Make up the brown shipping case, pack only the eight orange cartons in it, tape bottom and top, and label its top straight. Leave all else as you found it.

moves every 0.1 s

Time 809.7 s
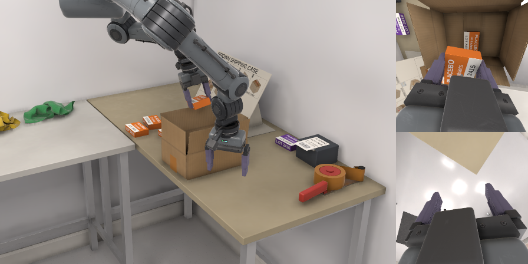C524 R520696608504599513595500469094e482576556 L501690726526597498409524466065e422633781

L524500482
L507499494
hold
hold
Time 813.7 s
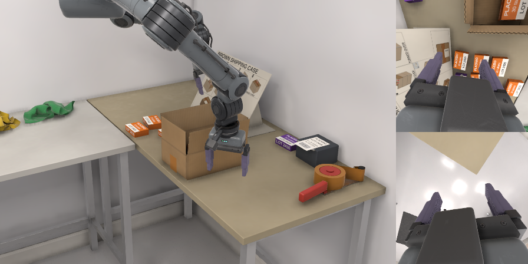C524 R520696608504599513595500469094e482576556 L510695776523597497409521465080e421621798

L503535531498498506500
L501543526498499507500
L501547523497499508500
L500547523497498508500
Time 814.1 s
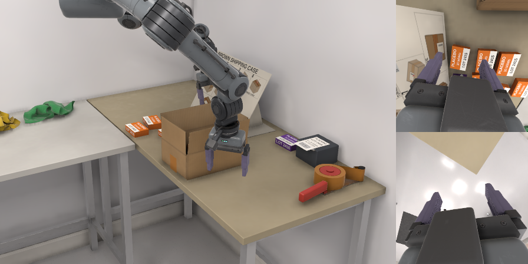C524 R520696608504599513595500469094e482576556 L511714788512599493408509463080e429622798

L501547524498498508500
L500544523498499507500
L500526513499499504500
L498508505
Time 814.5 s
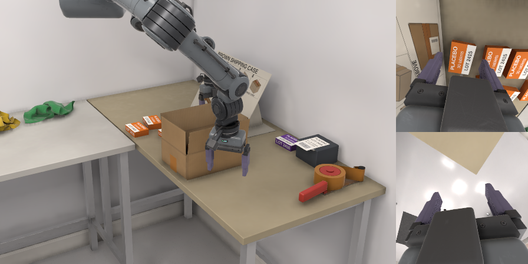C524 R520695608504599513595500469094e482576556 L511729795504599490408500461080e442624794

L498501501
L500500501500500500500
hold
hold
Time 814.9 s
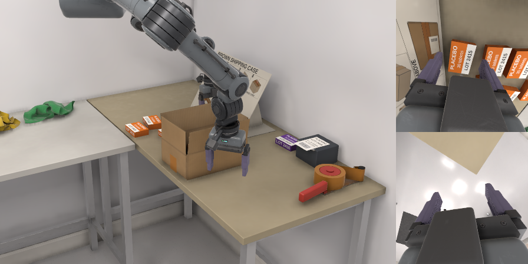C524 R520696608504599513595500469094e482576556 L511729795504599490408500461080e442624794

L499518499
L498535499
L498533498
L500522501
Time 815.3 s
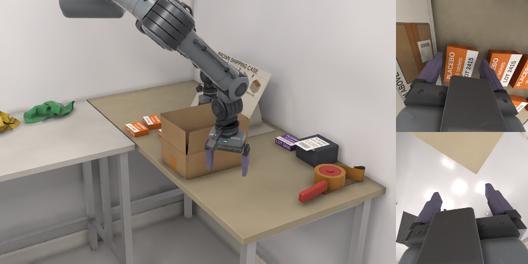C524 R520695608504599513595500469094e482576556 L510741795504599490408500461080e448626789

L500517502
L500516500
L500510499
hold
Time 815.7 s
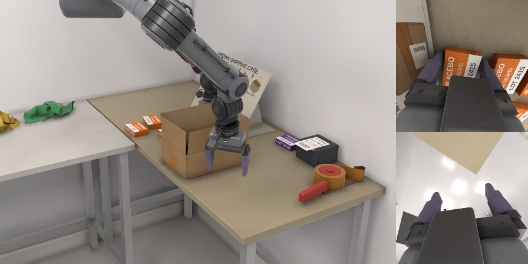C524 R520695608504599513595500469094e482576556 L510746795504599490408500461080e454626785

hold
L499500501500500500497
L500500500500500500496
L500500500
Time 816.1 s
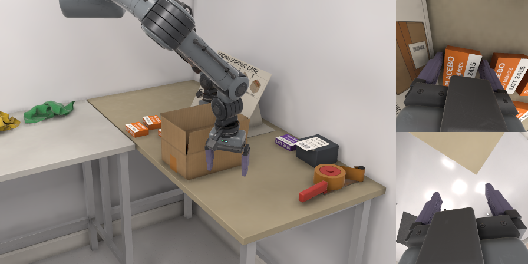C524 R520696608504599513595500469094e482576556 L510746795504599490408500461080e453626785

hold
hold
L500500500500500500497
hold
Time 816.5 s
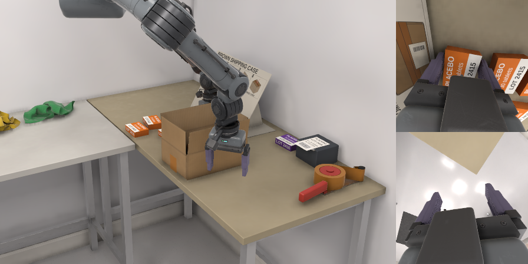C524 R520696608504599513595500469094e482576556 L510747795504599490408500461073e453626785

L500500500500500500497
hold
L500500500500500500497
hold
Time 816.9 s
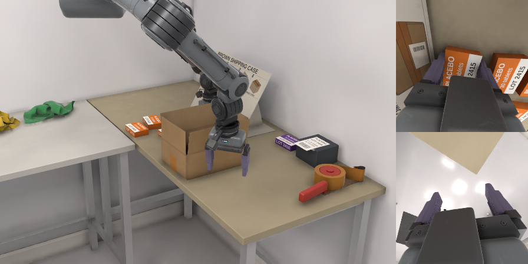C524 R520696608504599513595500469094e482576556 L510747795504599490408500461067e453626785

L500500500500500500497
hold
hold
L500497500
L501479500
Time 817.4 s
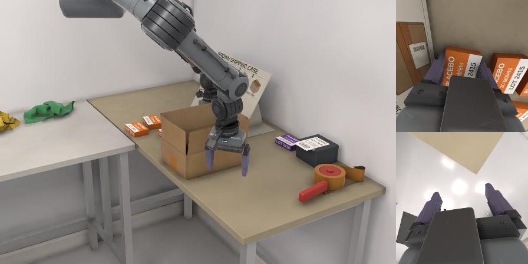C524 R520695608504599513595500469094e482576556 L510746795504599490408500461065e453626786

L500459500
L500450497501501499500e465495520
L501450491501501497500e468496515
L503452485501501495500
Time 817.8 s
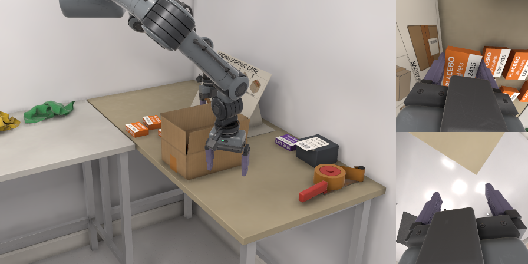C524 R520695608504599513595500469094e482576556 L511729794506599492408502462065e438624794

L504453482502501493500
L504453479503501492500
L504454477503501491500
L505458474503501491500
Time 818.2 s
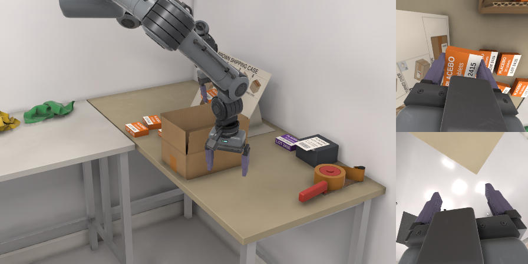C524 R520695608504599513595500469094e482576556 L512705784518598496408516464065e426622799

L505463470502501492500
L505474464501501495500
L504485458e507514483
L505494451
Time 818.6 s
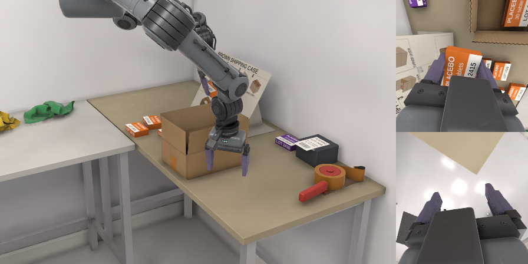C524 R520696608504599513595500469094e482576556 L514693768526597498409524466065e425624795

L505499448
L505500448
L505500449
L505500449
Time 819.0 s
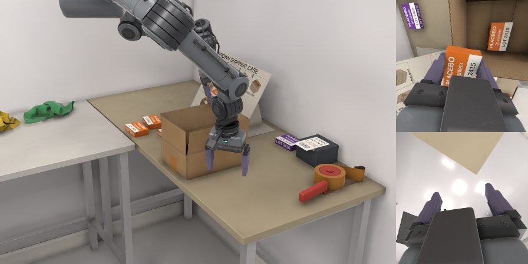C524 R520695608504599513595500469094e482576556 L517693745526597498409524466065e432632784

L504500448
L504500448
L504500451
L503500469
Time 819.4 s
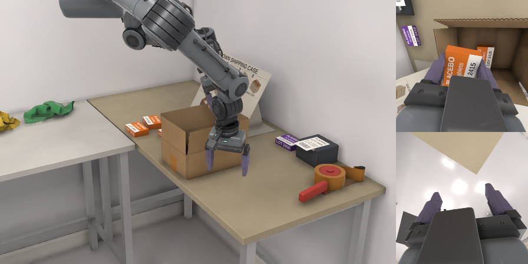C524 R520696608504599513595500469094e482576556 L519693722526597498409524466065e438637771

L501500490
hold
hold
L499521500497496505500
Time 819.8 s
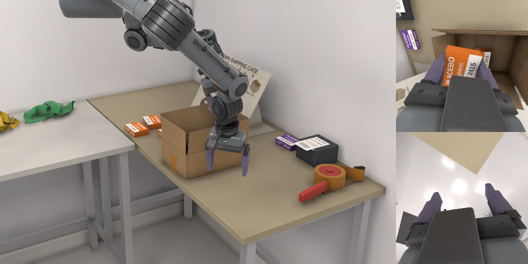C524 R520696608504599513595500469094e482576556 L519693720526597498409524466065e439637769

L498542500495491510500
L497548500495490511500
L498547499495490511500
L502543502496492509500
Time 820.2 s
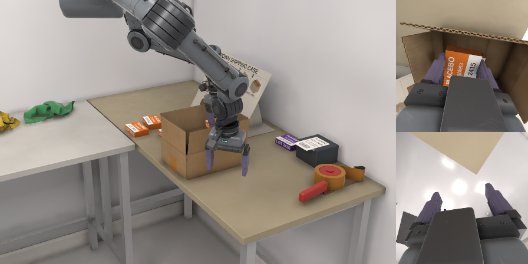C524 R520696608504599513595500469094e482576556 L519713720510599493413506452065e444637766

L507539505497495505500
L512536508499497502500
L514535508
L510539505500500500500
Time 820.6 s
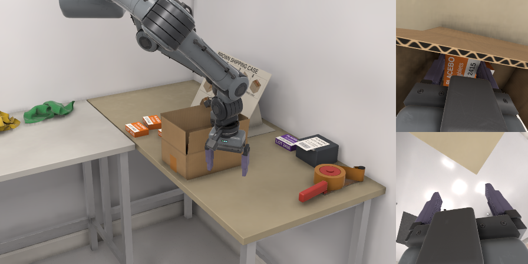C524 R520696608504599513595500469094e482576556 L523730723505599491415500447065e453635764

L503542502
L499532501
L500518500500500499509
L500509501
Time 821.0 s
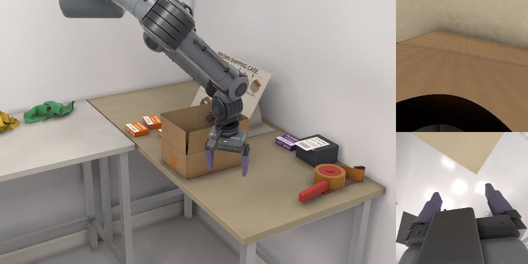C524 R520695608504599513595500469094e482576556 L524744723506599491415500447065e459634759

hold
hold
hold
hold
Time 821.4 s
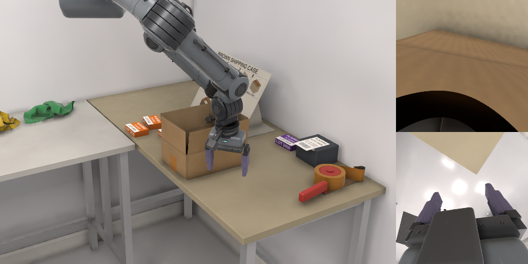C524 R520696608504599513595500469094e482576556 L524745723506599491415500447074e459634758

L500496500
L499479499
L497462498
L490456495
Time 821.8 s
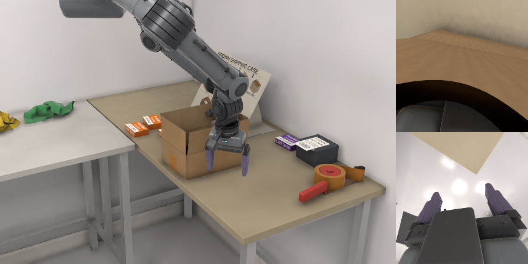C524 R520695608504599513595500469094e482576556 L524738723506599491415500447074e455635763

L485457491
L487457493502503498500
L494455496503506494500
L498453499504508492500
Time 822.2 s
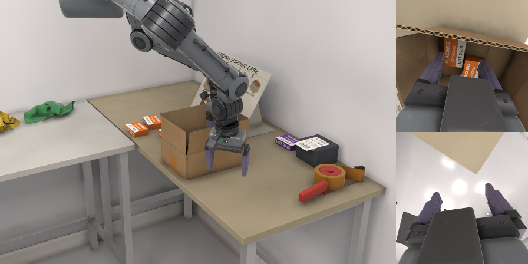C524 R520695608504599513595500469094e482576556 L519716720510599493413506451074e445637767

L500452501505509491500
L503451501505509490500
L502455504504509490506
L493473520
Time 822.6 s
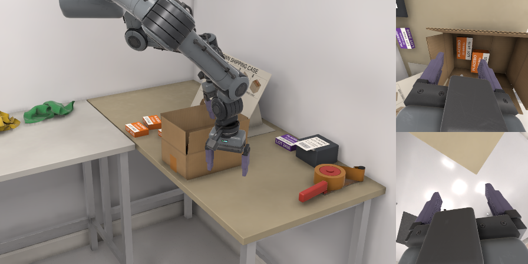C524 R520695608504599513595500469094e482576556 L519695720525597498409522464074e439636771

L483492537501502499500
L479500545
L480500546
L480500545
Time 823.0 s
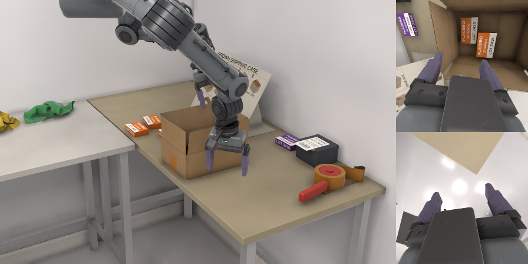C524 R520695608504599513595500469094e482576556 L511693738526597498409523466080e428633782

L479500545
L479500546
L480501545
L481505543500499500500
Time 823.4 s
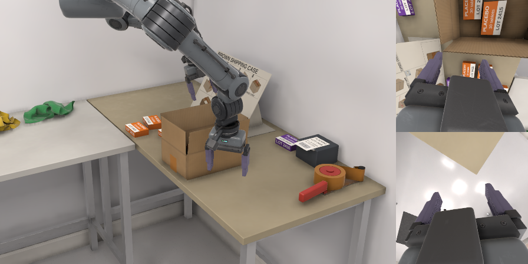C524 R520695608504599513595500469094e482576556 L501693759526597498409523466080e416622797

L481511541500498501500
L482518539499495503500e481484511
L483524537498493504500
L482529535497492505500
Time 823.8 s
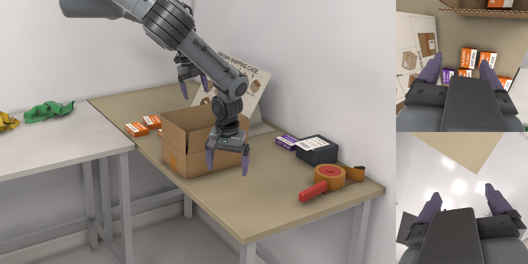C524 R520695608504599513595500469094e482576556 L493700776522598498411519459080e408614803

L482530535497491505500
L483531535497491505500
L483531534497492505500
L483530534498492505500
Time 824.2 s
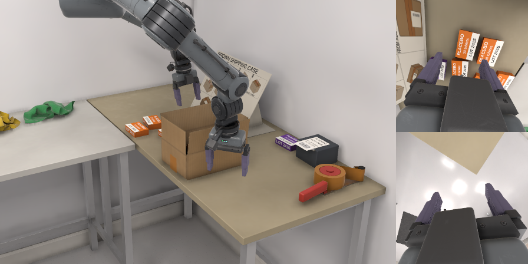C524 R520696608504599513595500469094e482576556 L485714792515599495416510447080e407613804

L483530535498492505500
L483531535497492506500
L484528532498492505500
L491516519499495503500
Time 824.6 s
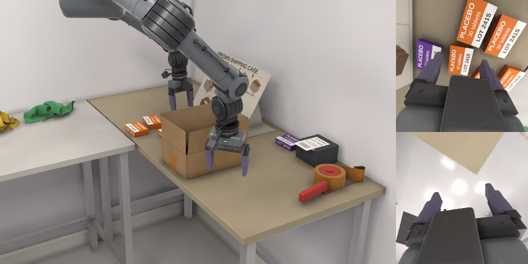C524 R520695608504599513595500469094e482576556 L478728807508599492423501437080e411615803

L496505505
hold
hold
L497519498500501500500
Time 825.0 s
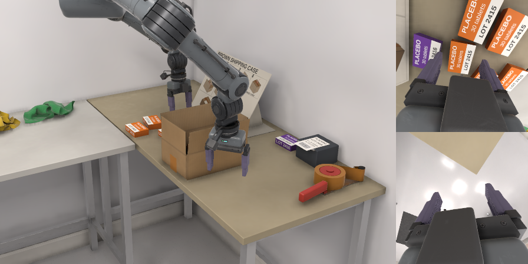C524 R520696608504599513595500469094e482576556 L477729808507599492423500436080e412616803

L495536497
L497532496
L499521499
L500517501
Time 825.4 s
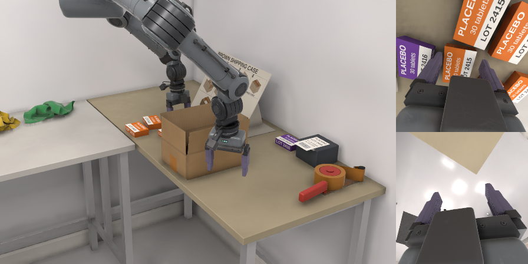C524 R520695608504599513595500469094e482576556 L475742807507599492423500436080e418621798

L500517500
L500510500
hold
hold
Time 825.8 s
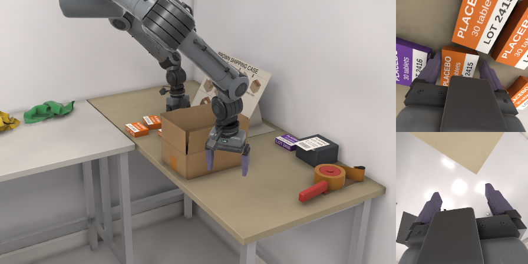C524 R520695608504599513595500469094e482576556 L475747807507599492423500436080e421623796

L500500500500500500497
hold
hold
hold
L501500500500500500496
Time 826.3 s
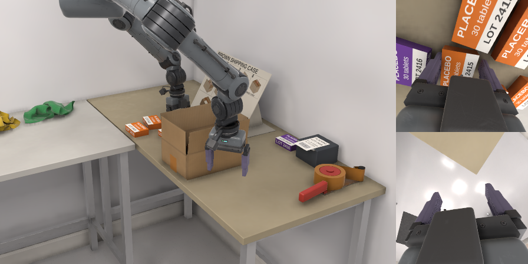C524 R520696608504599513595500469094e482576556 L475747807507599492423500436077e421623796

L500500500500500500497
L500500500
L500500500500500500497
hold
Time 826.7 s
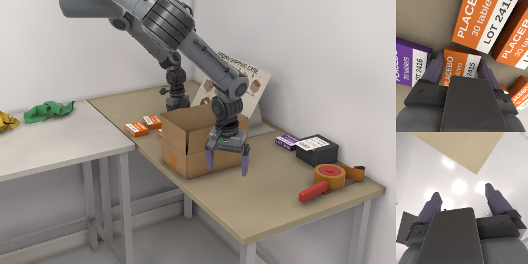C524 R520696608504599513595500469094e482576556 L475747807507599492423500436071e421623796

L500500500500500500497
hold
L500500500500500500497
hold
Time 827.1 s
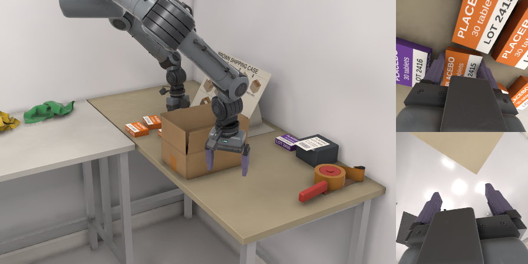C524 R520696608504599513595500469094e482576556 L475747807507599492423500437066e421623796

L500500500500500500497
hold
hold
L500496500
L500477500
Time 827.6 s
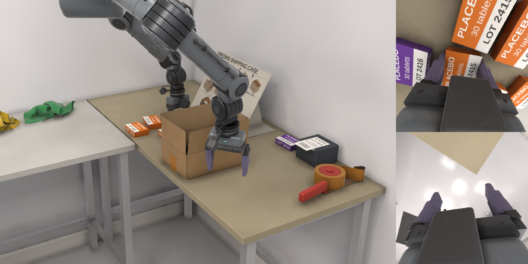C524 R520695608504599513595500469094e482576556 L475745807506599492423500436065e420623796

L501458499e473483516
L503453494501502499500e473482515
L507456484501504498500
L513461474502506496500
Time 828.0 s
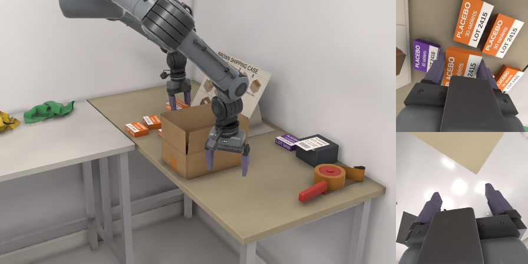C524 R520695608504599513595500469094e482576556 L478725802509599494420503440065e409615802

L517465469502507495500
L518467465502508495500
L519468463503509495500
L519469462503509494500
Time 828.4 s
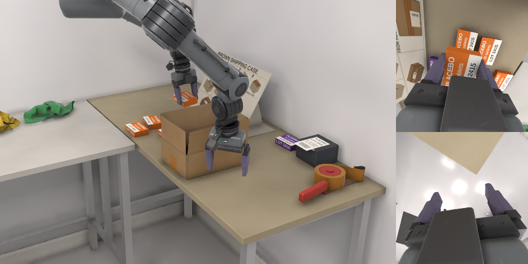C524 R520696608504599513595500469094e482576556 L486710787516599497414512451065e406612804

L519469462502509494500
L519469463503508495500
L520470463503508495500
L520476461502507495500e513514489
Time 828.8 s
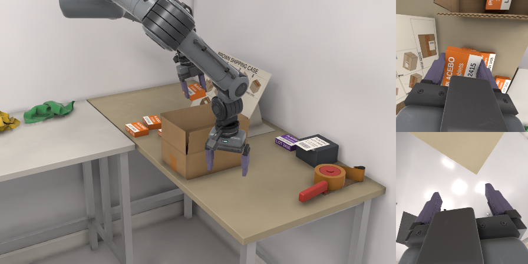C524 R520696608504599513595500469094e482576556 L494698772523597498410521461065e408614804

L520483458501505497500
L521491455
L523496455
L522500454
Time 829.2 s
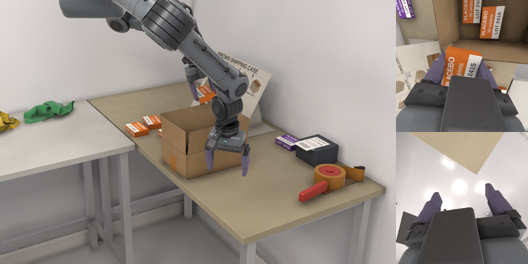C524 R520696608504599513595500469094e482576556 L505693750526597498409524465065e419625794

L522501453
L522500453e526522462
L523500453e525518462
L522500453e527513466
